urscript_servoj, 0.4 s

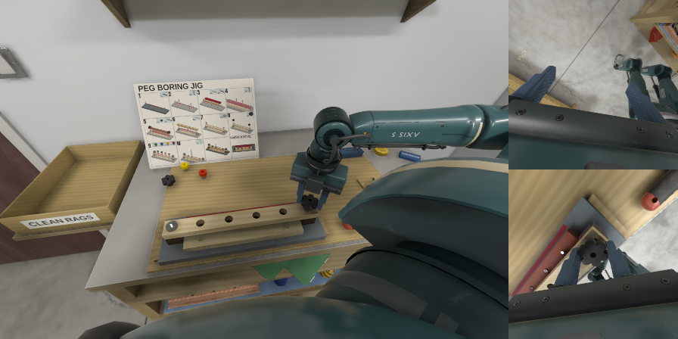R joints 58 96 -66 139 -93 83 -75, 270 -348 107, 0 0 -100, -88 -48 0, 41. L joints 48 113 -31 107 110 -103 5, 271 514 289, 0 0 -100, 0 -100 0, 110. Torso joints 422. Base. Head -36 42. Camera 97 -49 497, 60 -44 -67, -59 -81 0
servoj([1.0201, 1.6822, -1.1434, 2.4283, -1.6247, 1.4475, -1.3082]) # right
rq_move(161) # right
servoj([0.8345, 1.9693, -0.5463, 1.8708, 1.9280, -1.7934, 0.0821]) # left
rq_move(0) # left
set_torso([0.422])
set_base([0.000, 0.000, 0.0000])
set_head([-0.6261, 0.7315])

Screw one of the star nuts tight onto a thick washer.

servoj([0.9918, 1.6832, -1.1171, 2.4282, -1.6240, 1.4445, -0.3980]) # right
rq_move(184) # right
set_base([0.000, 0.000, -0.0001])
